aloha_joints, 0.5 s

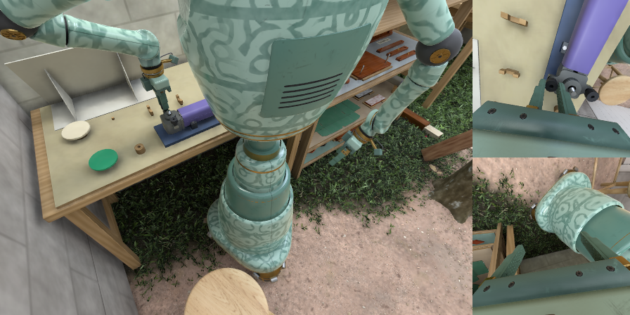R joints -32 40 -36 60 -53 27 -117, -23 -343 644, 11 44 -89, -53 78 32, 110. L joints 57 63 -104 124 68 -75 -159, 259 274 879, 0 0 -100, -96 -29 0, 24. Torso joints 454. Base. Camera -481 254 1408, 60 -21 -77, -34 -94 -1
[0.992, 1.104, -1.823, 2.164, 1.182, -1.315, -2.771, 0.21, -0.551, 0.707, -0.621, 1.055, -0.932, 0.464, -2.036, 1.00, 0.454, 0.000, 0.000, 0.000]

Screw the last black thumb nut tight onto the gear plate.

[0.984, 1.104, -1.816, 2.165, 1.172, -1.318, -2.715, 0.35, -0.551, 0.707, -0.621, 1.055, -0.932, 0.464, -2.036, 1.00, 0.454, 0.000, 0.000, 0.000]
